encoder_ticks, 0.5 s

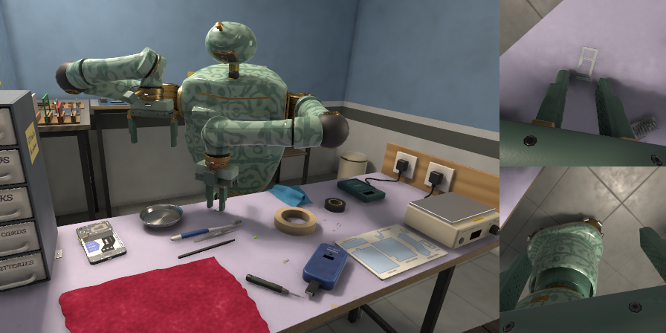R joints 128 50 -83 130 -109 122 -140, 411 -184 176, 0 -1 -100, 1 -100 1, 110. L joints 109 17 -95 109 -124 102 -135, 469 19 21, 1 -1 -100, 26 97 -1, 28. Torso joints 143. Base. Camera 1220 203 419, -93 -12 -34, -14 99 5
3501,2614,1105,3530,805,3435,457,110,3290,2247,963,3284,639,3207,508,28,143,0,0,2048

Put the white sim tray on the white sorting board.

3501,2614,1105,3530,805,3436,457,110,3280,2248,954,3283,630,3195,513,28,143,0,0,2048
